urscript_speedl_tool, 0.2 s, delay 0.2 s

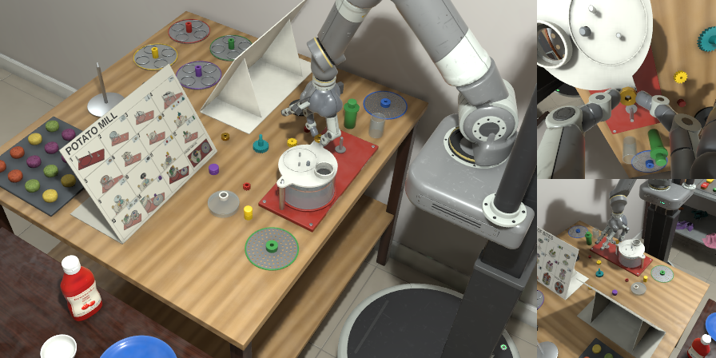R 143 1231 1356, 0 100 0, -58 0 82, 20, tips 0 -20 176, 30 123 159, 0 23 179, -30 124 158. Camera 1373, 0 72 69, 100 0 0

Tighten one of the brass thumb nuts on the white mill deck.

speedl(in_tool([-0.003, 0.003, 0.000, 0.01, 0.01, 2.18]), a=5)
rq_move(246)
set_thumb([0.000, 0.000, 0.000])
set_index([0.000, 0.000, 0.000])
set_middle([0.000, 0.000, 0.000])
set_ring([0.000, 0.000, 0.000])
